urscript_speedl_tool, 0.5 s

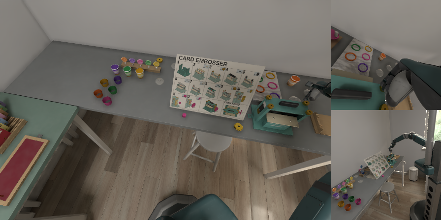R 659 583 424, 0 100 0, 64 0 77, 0, tips 21 44 80, 17 48 125, 6 44 75. Base. Head 64 58. Camera 1618, 0 85 53, 100 0 0

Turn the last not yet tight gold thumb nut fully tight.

speedl(in_tool([-0.035, -0.079, 0.036, 0.00, 0.00, 0.03]), a=5)
rq_move(255)
set_thumb([0.000, 0.000, 0.000])
set_index([0.000, 0.000, 0.000])
set_middle([0.000, 0.000, 0.000])
set_base([0.000, 0.000, 0.000])
set_head([0.00, 0.00])
